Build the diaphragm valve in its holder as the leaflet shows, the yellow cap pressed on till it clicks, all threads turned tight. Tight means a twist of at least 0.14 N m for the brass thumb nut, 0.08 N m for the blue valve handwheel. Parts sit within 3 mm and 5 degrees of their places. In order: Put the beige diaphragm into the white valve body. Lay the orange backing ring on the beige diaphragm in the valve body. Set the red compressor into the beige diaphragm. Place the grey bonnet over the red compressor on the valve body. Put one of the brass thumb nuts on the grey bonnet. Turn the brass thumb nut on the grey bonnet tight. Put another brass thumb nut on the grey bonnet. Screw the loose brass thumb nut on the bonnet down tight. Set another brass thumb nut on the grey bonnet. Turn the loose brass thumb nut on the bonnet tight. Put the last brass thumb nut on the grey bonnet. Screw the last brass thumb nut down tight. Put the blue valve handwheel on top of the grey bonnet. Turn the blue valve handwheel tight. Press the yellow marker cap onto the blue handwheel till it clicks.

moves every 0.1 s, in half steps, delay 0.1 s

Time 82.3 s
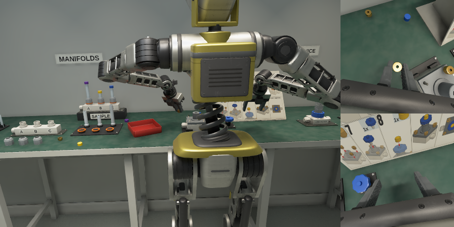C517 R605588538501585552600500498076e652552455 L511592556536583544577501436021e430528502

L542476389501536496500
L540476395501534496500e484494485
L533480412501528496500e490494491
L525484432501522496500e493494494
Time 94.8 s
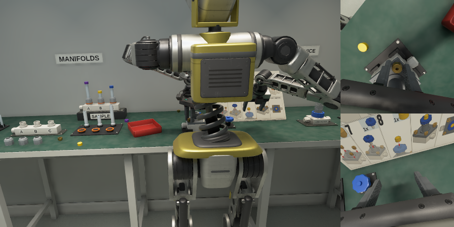C517 R605588538501585552600500498076e652552455 L521597525499600500431499573028e456512521

L500500500500382500500
L500500500500382500500
L500500500500380500500
L501500498500380500500e497516497
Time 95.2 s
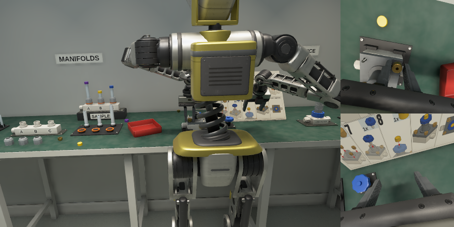C517 R605588538501585552600500498076e652551455 L521596525500600500400500492028e454516520

L500500500502380501500
L500500500502380501500
L500500500500382500500
L500500500500382500500e495514496
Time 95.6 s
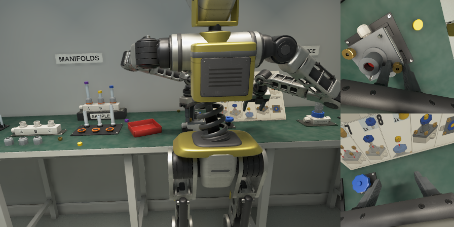C517 R605588538501585552600500498076e652552455 L521596524500600500445500417028e453519519

L500502500500380500500
L500500500500380500500
L500500500500380500500
L500500500502382501500
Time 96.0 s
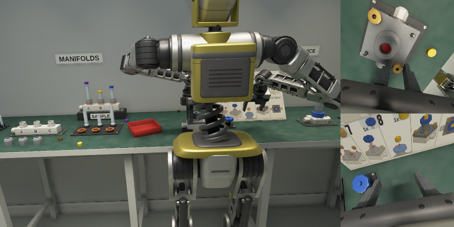C517 R605588538501585552600500498076e652552455 L521597524500600500520500402028e452523518

L500500500502382501500
L500500500500380500500e496520493
L500500500500380500500
L500500500500382500500
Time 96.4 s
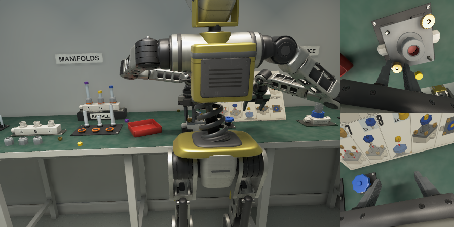C517 R605588538501585552600500498076e652552455 L521596524500600500593500464028e451528516

L500500500500382500500
L500500500500380500500e498518493
L500502500500380500500
L500500500500398500486
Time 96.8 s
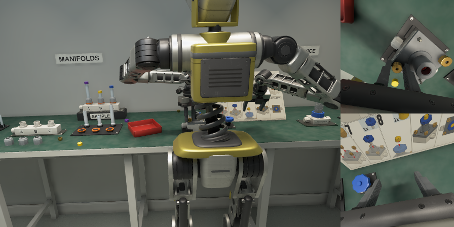C517 R605588538501585552600500498076e652552455 L521596524500600500586500551028e450533514

L500500500500480500500
L500500500502570501500
L500500500500612500500
L500500500500618500500
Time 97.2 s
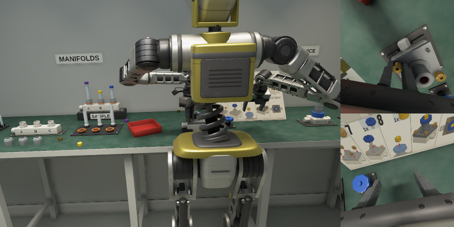C517 R605588538501585552600500498076e652552455 L521597524500600500569500572020e450534514

L500500500500620500504e505470512
L500500500500620500500
L500500500500620500500
L500500500500618500500
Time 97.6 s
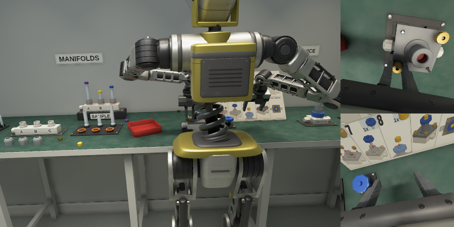C517 R605588538501585552600500498076e652552455 L521597524500600500600500492020e451529516

L500500500500618500500
L500500500500620500500
L500500500500620500500
L500498500500620500500e506474508
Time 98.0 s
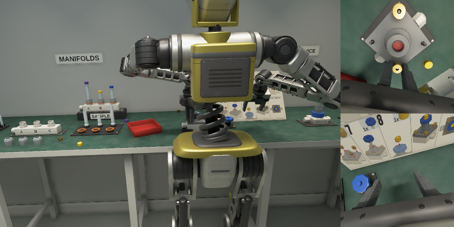C517 R605588538501585552600500498076e652552455 L521597524500600500546500411020e452525517

L500498500500620500500
L499498502500618500500
L499498502500618500500
L499498502500620500500
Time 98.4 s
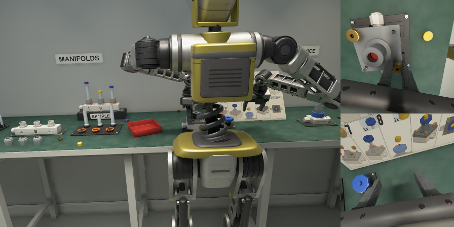C517 R605588538501585552600500498076e652552455 L521597524500600500460500409020e453520519

L499498502500620500500
L499498502500618500500e509480505
L499498502500618500500
L499498502500620500500
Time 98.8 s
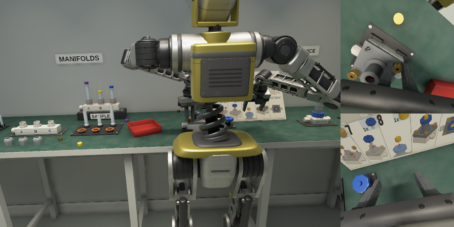C517 R605588538501585552600500498076e652552455 L521597524500600500403500474020e454516520

L499498502500620500500
L499498502500620500500
L499498502500618500500
L499498502500610500500
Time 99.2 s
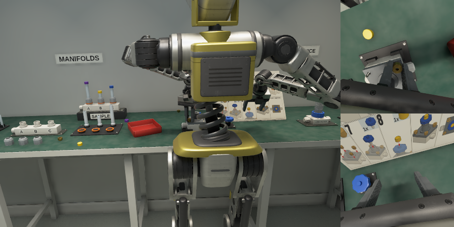C517 R605588538501585552600500498076e652552455 L521597524500600500420500560020e455513520

L499498502500570500500
L499498502500526500500
hold
hold
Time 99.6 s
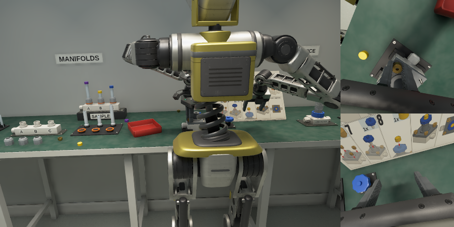C517 R605588538501585552600500498076e652552455 L521597524500600500462500592020e456511521

L500498500500448500510e502498501
L500498500500398500508
L500498500500382500500
L500500500500382500500
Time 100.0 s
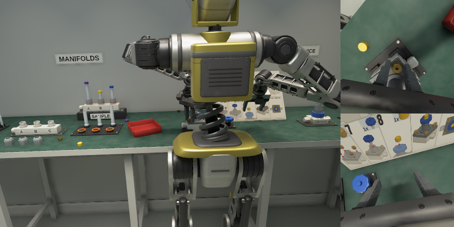C517 R605588538501585552600500498076e652552455 L521596524500600500431500573028e456511521

L500502500500380500500
L500500500500380500500
L501500498500380500500
L500500500500382500500e499514498
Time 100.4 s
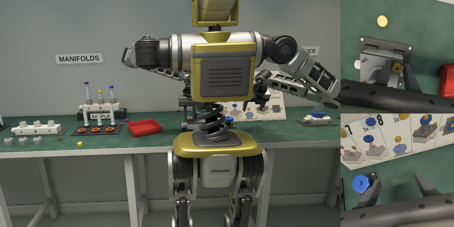C517 R605588538501585552600500498076e652552455 L521596524500600500400500491028e454516520

L500502500500382500500
L499500502500380500500
L498500499500380500500
L500502500500380500500
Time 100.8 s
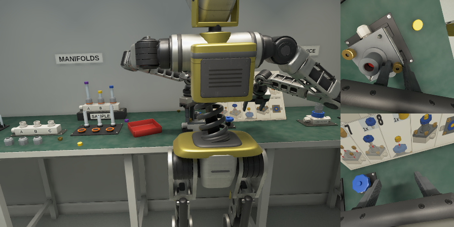C517 R605588538501585552600500498076e652552455 L521596524500600500444500417028e453519519

L500500500502380501500e495512496
L500500500502382501500
L500500500500382500500
L500502500500380500500
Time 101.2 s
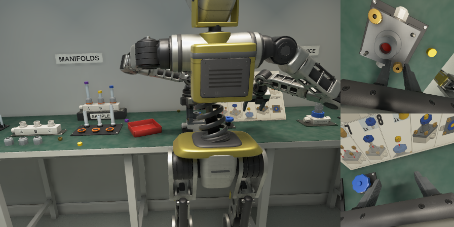C517 R605588538501585552600500498076e652552455 L521596524500600500520500402028e452523518

L500500500500380500500
L500500500500382500500
L500500500500382500500
L500500500500380500500e498516493
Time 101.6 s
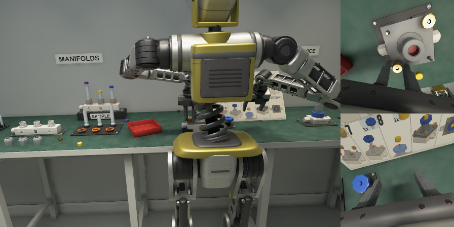C517 R605588538501585552600500498076e652552455 L521596524500600500593500464028e451528516

L500500500500380500500
L500500500502380501500
L500500500502382501500
L500500500500398500485
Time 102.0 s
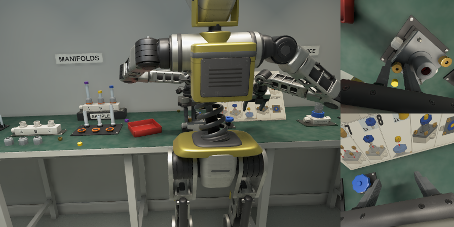C517 R605588538501585552600500498076e652552455 L521596524500600500591500541028e450533514

L500500500500480500500
L500500500500570500500
L500500500500612500500e502470513
L500500500500618500500
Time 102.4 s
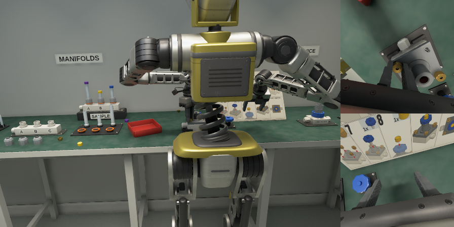C517 R605588538501585552600500498076e652552455 L521596524500600500576500565021e450534513

L500500500500620500504
L500500500500620500500
L500500500500618500500
L500500500499618502500
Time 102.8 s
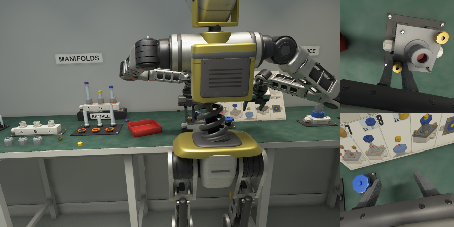C517 R605588538501585552600500498076e652552455 L521596524500600500600500492021e451529516

L500500500499620502500
L500500500500620500500e508476509
L500500500500620500500
L500500500500620500500
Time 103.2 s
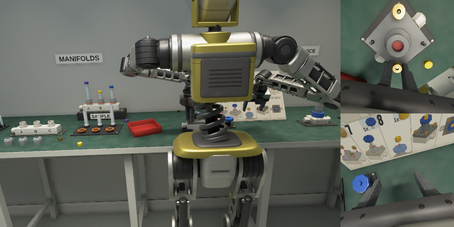C517 R605588538501585552600500498076e652552455 L521596524500600500556500417021e452524517

L500500500500618500500
L499500502500618500500
L499500502500620500500e507478506
L499500502500620500500
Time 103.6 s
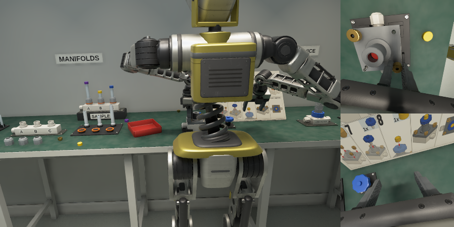C517 R605588538501585552600500498076e652552455 L521597524500600500460500408021e453520519

L499500502500620500500
L499500502500618500500
L499500502499618502500
L499500502499620502500
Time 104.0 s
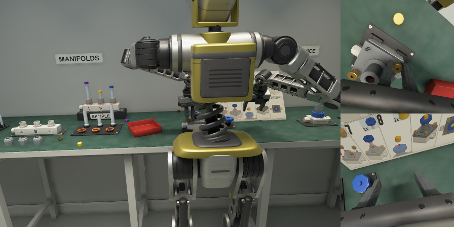C517 R605588538501585552600500498076e652552455 L521597524500600500403500474021e454516520

L499500502500620500500e509478505
L499500502500620500500
L499500502500620500500
L499500502500610500500
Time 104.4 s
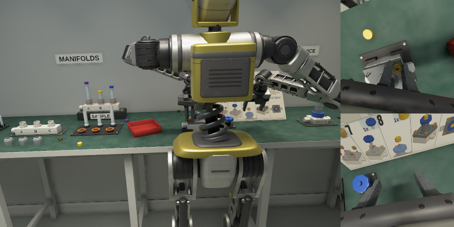C517 R605588538501585552600500498076e652552455 L521597524500600500420500560021e456512521

L499500502500568500500
L499500502500524500500
L501500502500504500500
hold
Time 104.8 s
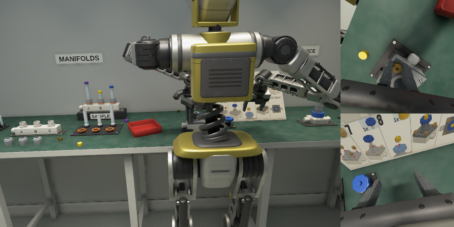C517 R605588538501585552600500498076e652552455 L521597524500600500461500592021e456511521

L499500502500492500510
L499500502500450500507
L500500500500404500500
L501500498500384500500
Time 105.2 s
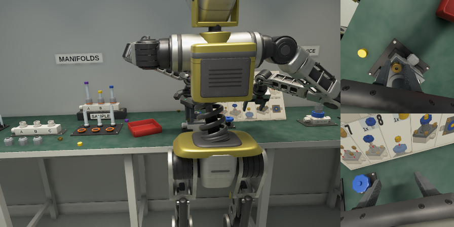C517 R605588538501585552600500498076e652552455 L521597525500600500448500585027e456511521

L501500498500382500500e494508498
L500500500500380500500
L502498501500380500500
L500500500500380500500
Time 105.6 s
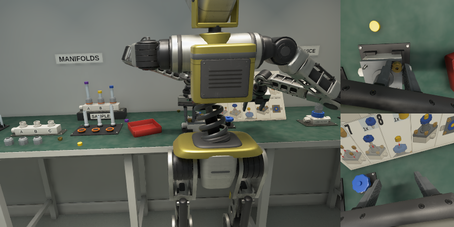C517 R605588538501585552600500498076e652553455 L521597524500600500401500514028e455514520

L500500500502382501500
L500500500502382501500
L500500500500380500500
L498502499500380500500
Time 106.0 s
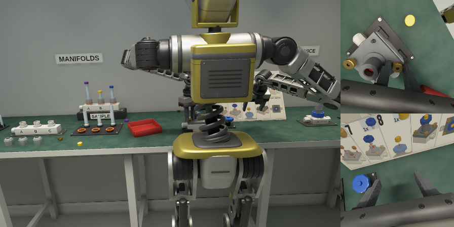C517 R605588538501585552600500498076e652552455 L521596524500600500427500431028e454518519

L500502500500382500500
L500500500500382500500e495514494
L500500500500380500500
L500500500502380501500
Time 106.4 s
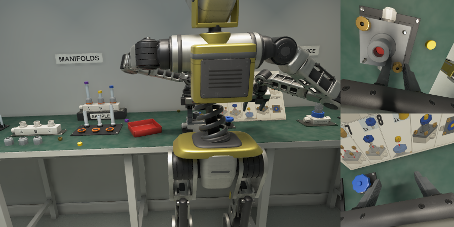C517 R605588538501585552600500498076e652552455 L521597524500600500508500400028e452522518

L500502500502380501500
L500500500500382500500
L500500500500382500500e497516495
L500500500500380500500
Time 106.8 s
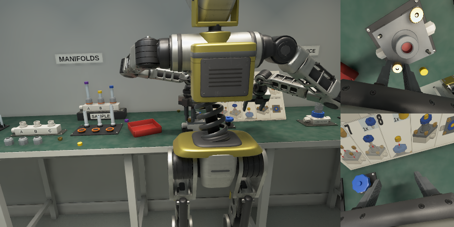C517 R605588538501585552600500498076e652552455 L521596524500600500583500444028e451527516

L502500501500380500500
L500500500500382500500
L500500500502382501500
L499500502502380501500
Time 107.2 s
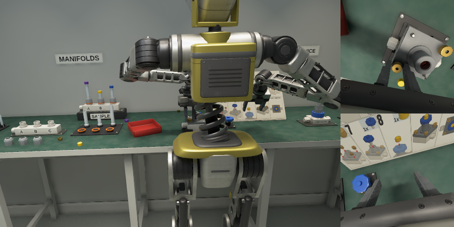C517 R605588538501585552600500498076e652552455 L521597524500600499595500530028e451531515

L499500504500396500486e500516494
L500500500500480500500
L500500500500570500500
L500500500500612500500
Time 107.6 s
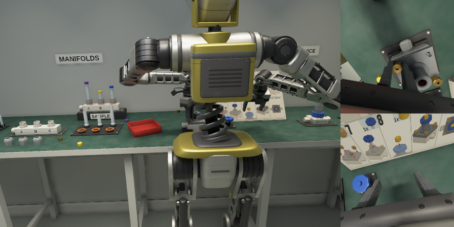C517 R605588538501585552600500498076e652552455 L521597524500600500558500581020e450535513

L500500500500618500500
L500500500500620500504
L500500500500620500500e505474510
L500500500500620500500
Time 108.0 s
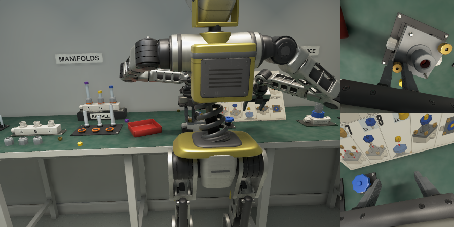C517 R605588538501585552600500498076e652552455 L521597524500600500600500503020e451530515

L498500499500618500500
L498500499500618500500
L498500499500620500500
L498500499500620500500e506474508
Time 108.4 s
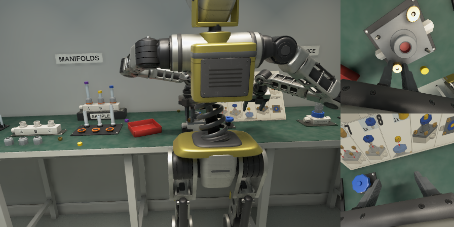C517 R605588538501585552600500498076e652552455 L521597524500600500565500424020e452525517

L498500499500618500500
L500500500500618500500
L499498502500620500500
L499498502500620500500
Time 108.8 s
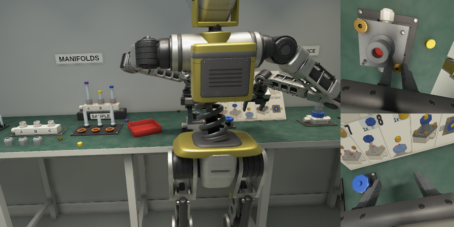C517 R605588538501585552600500498076e652552455 L521597524500600500481500402020e453520518

L499498502500620500500
L499498502500620500500
L499498502500618500500e507474506
L499498502500618500500
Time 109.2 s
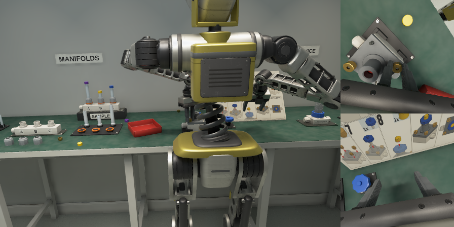C517 R605588538501585552600500498076e652552455 L521597524500600500411500454020e454517519

L499498502500620500500
L499498502502620501500
L500498500502620501500
L502498501500622500500
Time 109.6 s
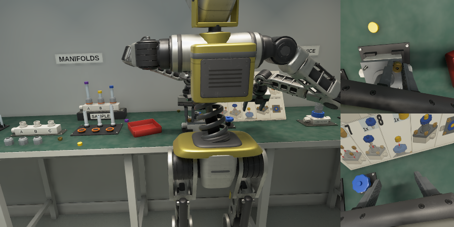C517 R605588538501585552600500498076e652552455 L521597524500600500404500529021e455513520

L500500500498614499500
L500500500500570500500
L500500500502526501500
hold
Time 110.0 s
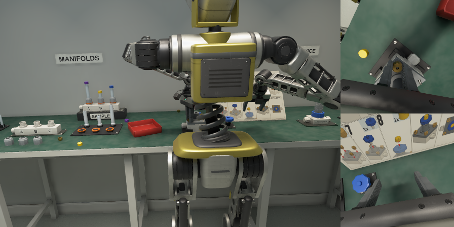C517 R605588538501585552600500498076e652552455 L521597524500600500457500590021e456511521

hold
L500500500500456500510
L500500500500410500508e500502500
L500500500500392500500
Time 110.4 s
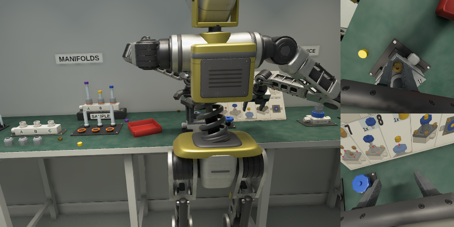C517 R605588538501585552600500498076e652552455 L521597524500600500450500586029e456511521

L500500500500390500500
L500500500500390500500
L499500502500390500500
L499500502500390500500
